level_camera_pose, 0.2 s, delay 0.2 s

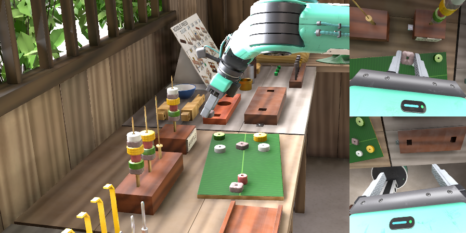R 298 299 1685, 0 100 0, 17 0 99, 110. L 66 456 1375, -46 87 19, 38 -1 92, 30. Camera 608, -2 32 95, 100 6 0
R575575671500600500517500599110 L517614594454587519538499592030

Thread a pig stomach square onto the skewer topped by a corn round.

L503603574454587517535500594028
